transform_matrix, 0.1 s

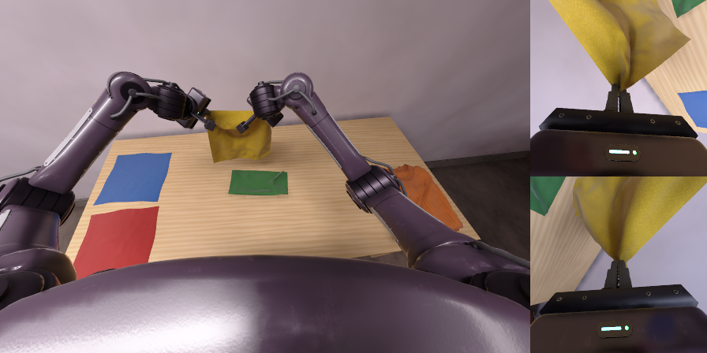R 648 3 1178, 71 1 -71, 49 71 50, 2. L 645 212 1180, 71 -10 -70, -50 63 -60, 2. Base. Head 0 58. Camera 125 4 1594, 53 0 -85, 0 -100 0
right matrix: -0.506 0.492 0.709 0.648 0.701 0.713 0.006 0.003 -0.503 0.500 -0.705 1.178; gripper: 0.002
left matrix: -0.501 -0.495 0.710 0.645 -0.770 0.630 -0.104 0.212 -0.395 -0.599 -0.697 1.180; gripper: 0.002
base: 0.000 0.000 0.000
head: 0.000 1.014

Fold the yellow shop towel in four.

right matrix: -0.501 0.498 0.708 0.649 0.705 0.709 -0.001 0.001 -0.502 0.499 -0.706 1.177; gripper: 0.000
left matrix: -0.497 -0.500 0.709 0.646 -0.770 0.631 -0.095 0.213 -0.400 -0.593 -0.699 1.179; gripper: 0.005
base: -0.028 0.038 0.044
